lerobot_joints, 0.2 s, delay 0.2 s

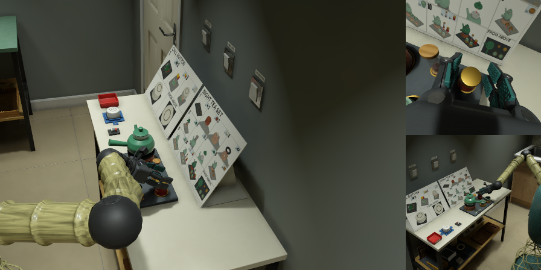R joints 122 50 51 131 37 69 104, 736 -215 87, 81 -10 -58, -12 -99 0, 57. Torso joints 489. Base. Camera 125 -1215 1099, 51 65 -57, 82 -57 7
{"j1.pos": 122.1, "j2.pos": 50.4, "j3.pos": 50.6, "j4.pos": 131.4, "j5.pos": 37.3, "j6.pos": 68.8, "j7.pos": 103.9, "grip.pos": 51, "t1.pos": 489.3, "forward.pos": 0.0, "left.pos": 0.0, "turn_left.pos": 0.0}

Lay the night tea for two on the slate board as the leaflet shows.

{"j1.pos": 129.4, "j2.pos": 52.2, "j3.pos": 52.4, "j4.pos": 133.2, "j5.pos": 46.5, "j6.pos": 68.8, "j7.pos": 97.8, "grip.pos": 83, "t1.pos": 489.3, "forward.pos": 0.0, "left.pos": 0.1, "turn_left.pos": 0.0}
